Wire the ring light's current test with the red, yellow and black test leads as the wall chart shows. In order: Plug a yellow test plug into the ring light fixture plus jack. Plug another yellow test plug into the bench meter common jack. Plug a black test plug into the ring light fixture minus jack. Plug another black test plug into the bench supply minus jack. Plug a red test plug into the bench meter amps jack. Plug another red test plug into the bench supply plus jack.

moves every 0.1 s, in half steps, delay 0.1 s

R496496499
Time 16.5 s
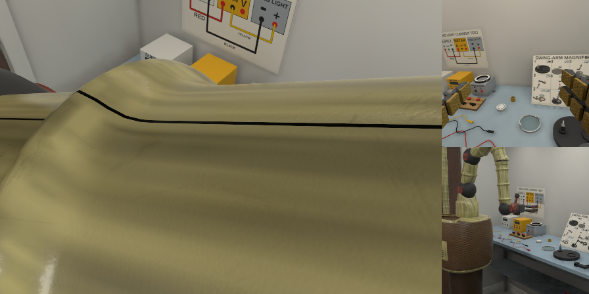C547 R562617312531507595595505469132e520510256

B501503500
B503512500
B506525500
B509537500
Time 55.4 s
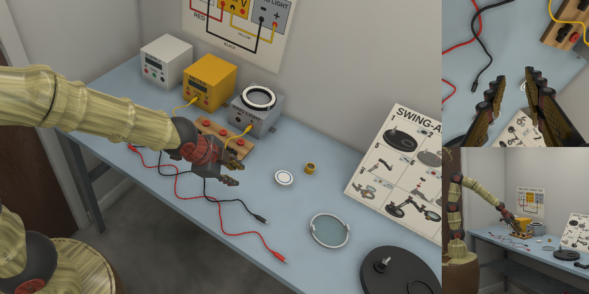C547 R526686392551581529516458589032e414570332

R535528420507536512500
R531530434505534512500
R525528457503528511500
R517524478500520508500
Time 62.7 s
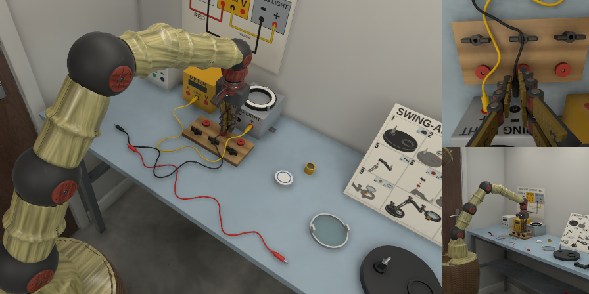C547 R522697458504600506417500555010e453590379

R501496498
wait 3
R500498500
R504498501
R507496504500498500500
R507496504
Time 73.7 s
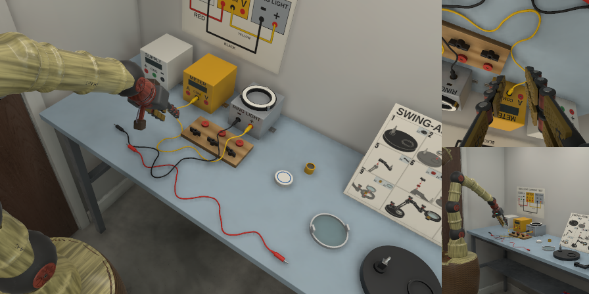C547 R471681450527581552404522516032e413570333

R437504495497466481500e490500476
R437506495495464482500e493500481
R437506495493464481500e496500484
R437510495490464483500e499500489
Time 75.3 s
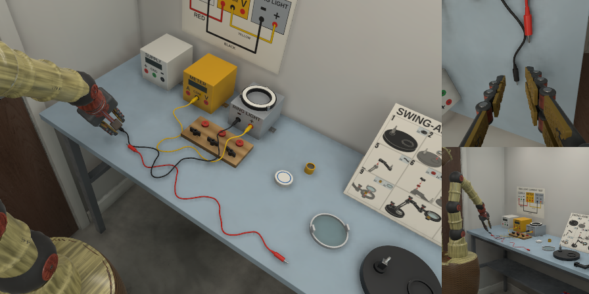C547 R432695450508587549439543433032e412570334

hold
hold
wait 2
R503496497
hold
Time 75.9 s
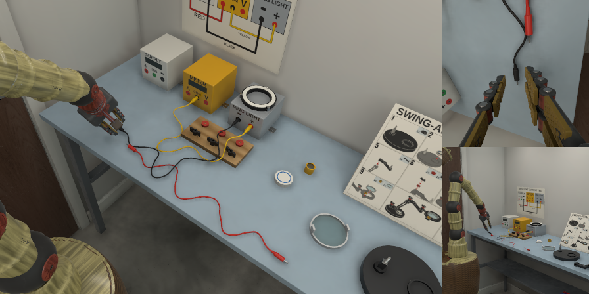C547 R432694450508587549439543434032e412570334

hold
hold
R502502507489500503490
R504508516477498506500
R506516523471498508500
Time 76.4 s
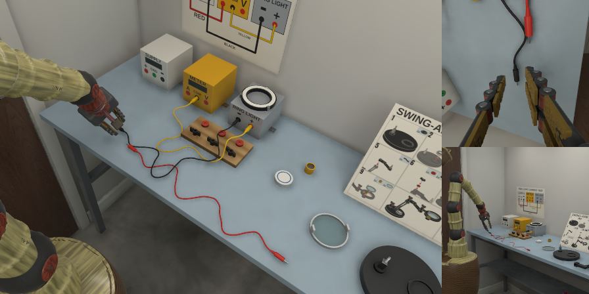C547 R433695450507589544439539431032e413571339

R508524523468498510500
R507528521468498510500
R504530516468498510500
R501526511470496510500
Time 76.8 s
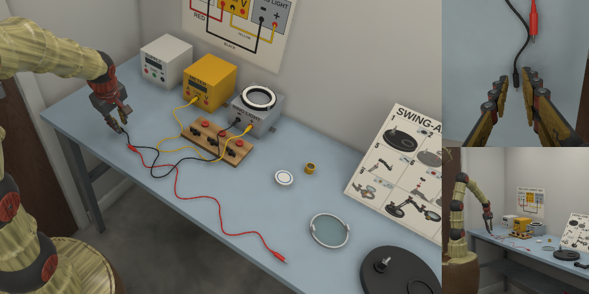C547 R434702456499598519438514423022e417574358

R502522509473496509500
R501516504482498505500
R502510501491500504478
R501504498498500501500
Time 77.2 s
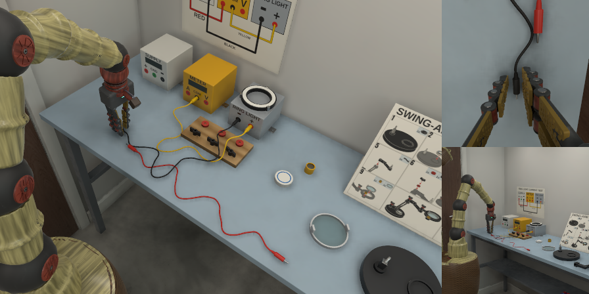C547 R434706458494600505439500421022e419577369

hold
hold
hold
hold
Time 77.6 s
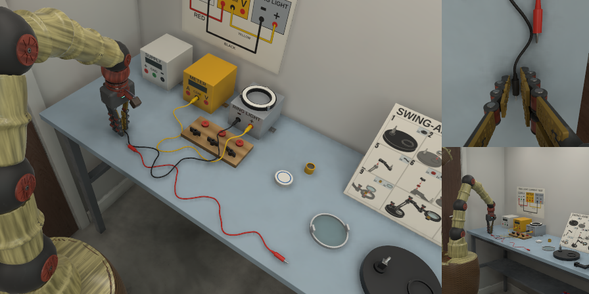C547 R434706458494600504439499421011e420578370

hold
hold
hold
R501494498
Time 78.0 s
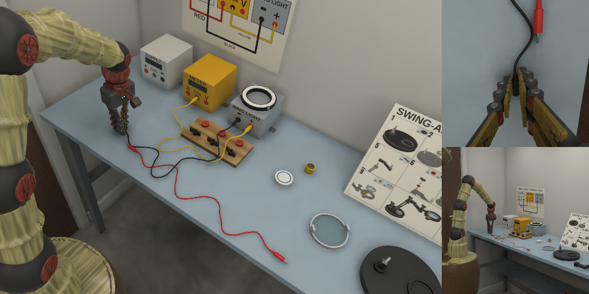C547 R434706458494600504439499421010e420578370

R501484498
R502470499507504498500
R502458501511508497500
R503450503519514497500
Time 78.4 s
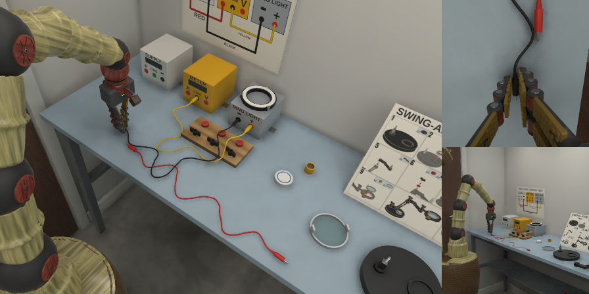C547 R434701458495600508437503423010e419576365

R504448509526520497500
R506450514528524497500
R507454519527526499500
R510456524529526500500
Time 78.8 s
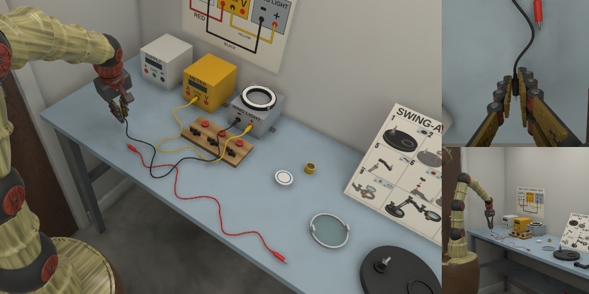C547 R435692461500596527425518436010e416572354

R511458526529528502500
R511462528526528503500
R514466533525528507500
R514472537523528508500
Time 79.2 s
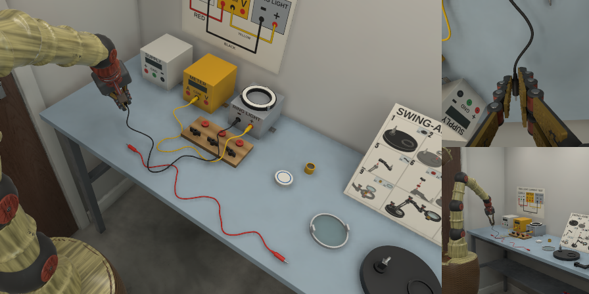C547 R438684468505589544414526457010e415571347

R516476540522530510500
R515482542520532512500
R515488542517532515500
R515492542512532516500
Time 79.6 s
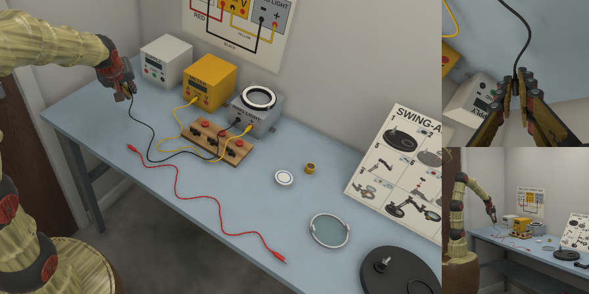C547 R441681478509583555404521484010e415572350

R517498542505532518500
R517502542501532519500
R516508540496532520500
R514512537493532519500
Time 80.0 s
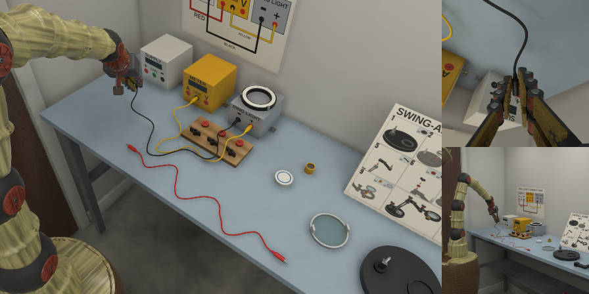C547 R444682487510584553401509504010e417574359

R513516535489530518500
R514520533485528517500
R514526531483528516500
R512528530481528515500
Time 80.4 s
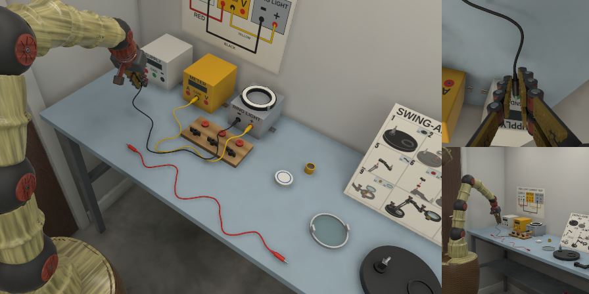C547 R448688495509591540404498528010e420578373

R513530529477528514500
R513528527476526512500
R517526528476524512500
R518518526474524509500
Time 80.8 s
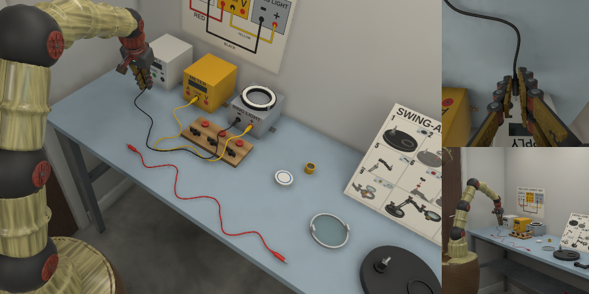C547 R450694501507597523410496544010e424587389

R518514524475522508500
R514506518480516505500
R509502511486510504500
R505496504493506502500
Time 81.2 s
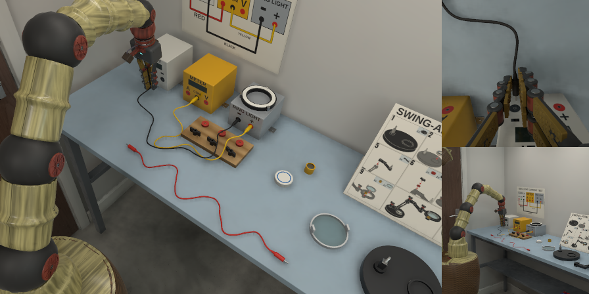C547 R453697505504600507417499556010e427596401

hold
R499496496500500500500
hold
hold
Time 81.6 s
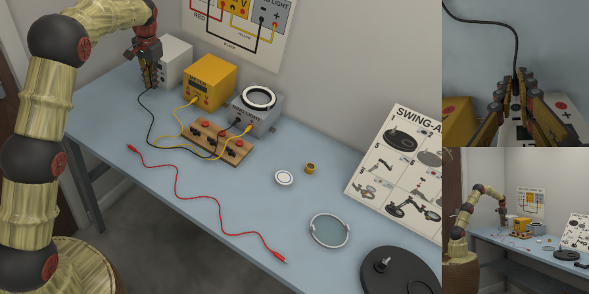C547 R453696505504600506417500556010e427597402

R504496501500498500500
R507494504
R509494507500498500500
R507496506
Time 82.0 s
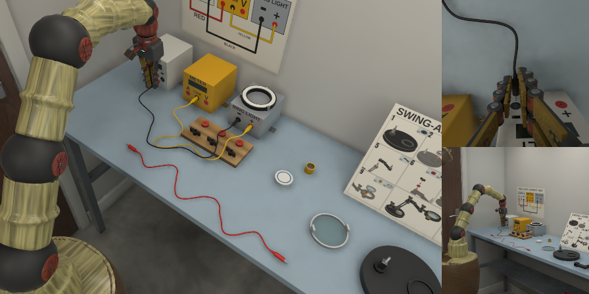C547 R454696507504600506417500555010e428598403

R507496506
R507496506
R507496506
R507496506
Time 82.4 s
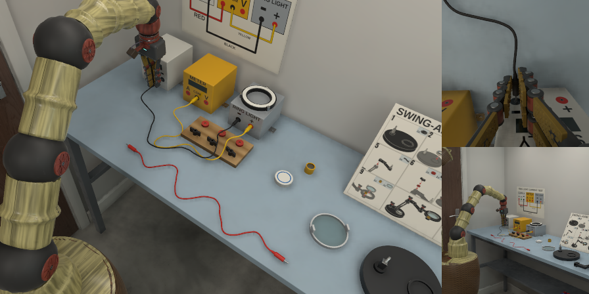C547 R455696508504600505417500555010e428599405

R507496506
R506496508
R508496508502500499500
R507496510
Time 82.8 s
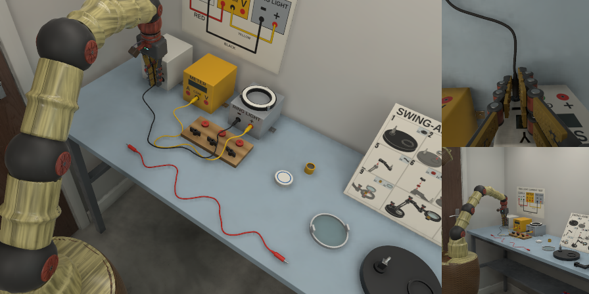C547 R457696510504600505417500555010e429601406

R507496510505500497500
R509496513
R510496515
R510496515
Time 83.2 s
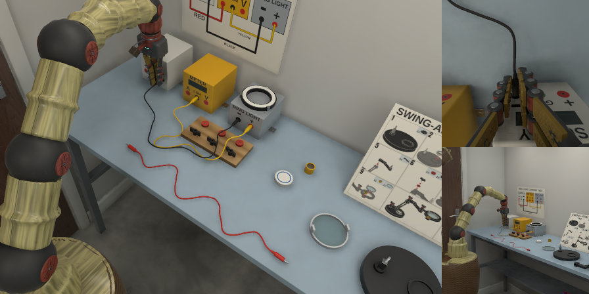C547 R457696511504600506417501555010e429602408

hold
hold
R506496508504500499500
R501496502
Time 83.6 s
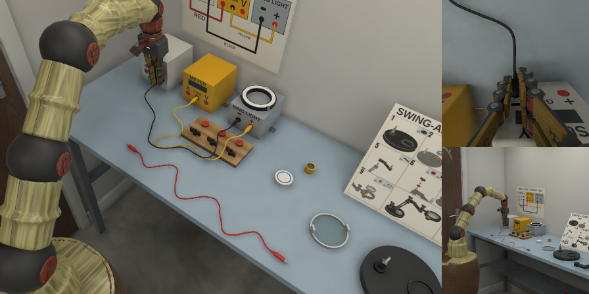C547 R457696511504600505417500555010e430603408

R499496498502500501500
R498496493
R496496493
hold
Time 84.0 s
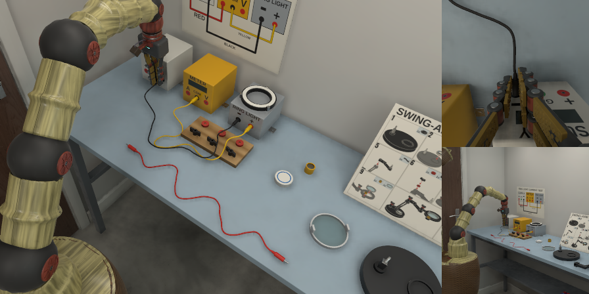C547 R457696511504600506417500555010e429601407

hold
R498496493499498502512
R499496496
hold
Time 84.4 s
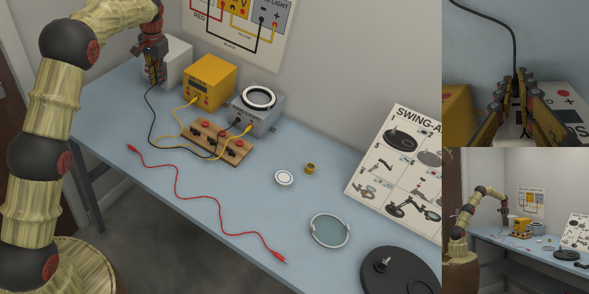C547 R457696511504600506416500555010e429601407

hold
hold
hold
hold
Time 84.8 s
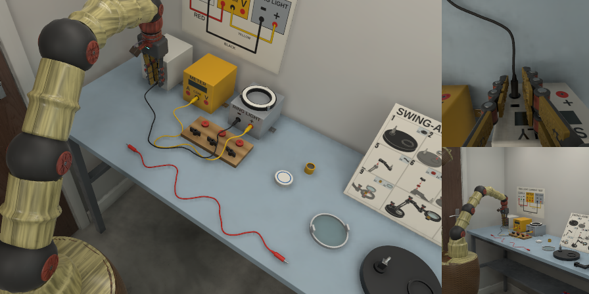C547 R457696511503600506416500555022e429601407

hold
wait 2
R499486483
R498476464501502498500
R507464438504506495500
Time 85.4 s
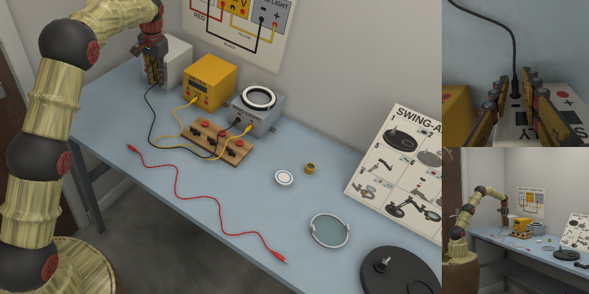C547 R457695508504600506417500555022e429598404

R518460416508512492500
R532462401511518489500
R542468395512522487510
R548474397515526485500
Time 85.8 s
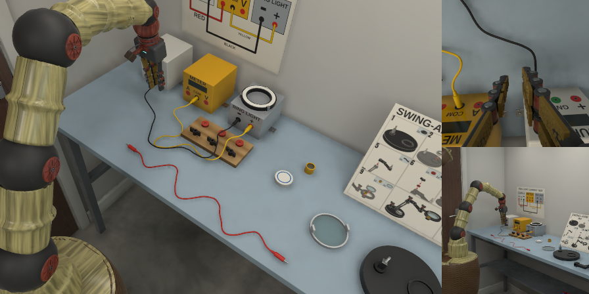C547 R461688491511599512422501563022e426584384

R551478400515526485500
R553482399514526487500
R556484397513526489500
R558486398515526490500
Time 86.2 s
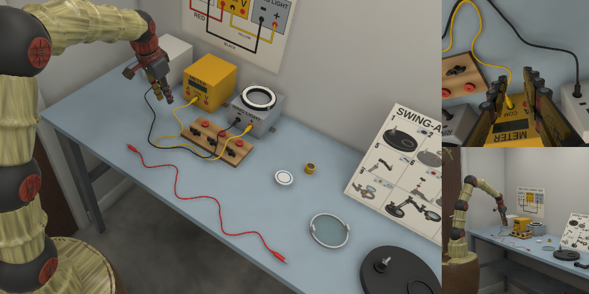C547 R472684470523595520435500576032e423575363

R557486400515528490500
R559490400515528492500
R561492401515528492500
R561494401514528494500
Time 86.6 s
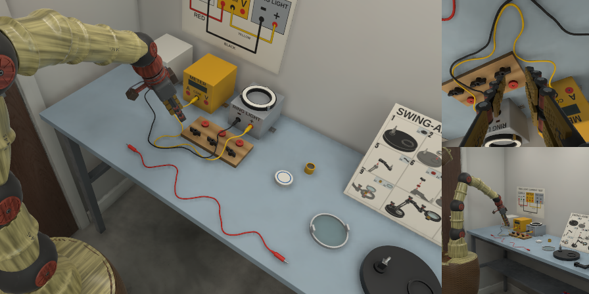C547 R484682449534591525451494587032e419572346

R561494401514528494500
R561494401516528494500
R562496399516528496500
R562496399516530496500
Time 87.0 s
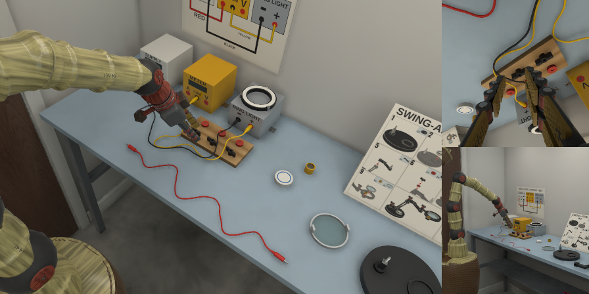C547 R498682426543585529471483594032e413571333

R563498401513530497500
R563500401513530499500
R563500401513530499500
R562502399512530501500
